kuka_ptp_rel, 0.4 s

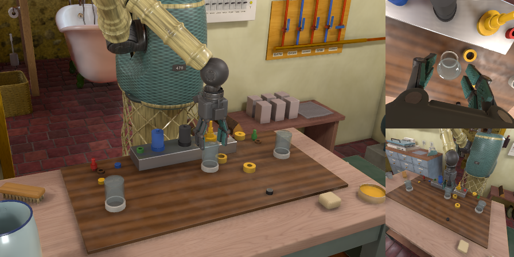R joints 131 17 37 102 -50 -52 47, 736 -55 113, 1 0 -100, -10 100 0, 68. Torso joints 623. Camera 1878 -522 731, -85 30 -42, 32 95 3

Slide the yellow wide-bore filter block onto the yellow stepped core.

PTP_REL {A1 -1.62, A2 -0.71, A3 -0.91, A4 0.10, A5 -1.11, A6 2.09, A7 0.75}
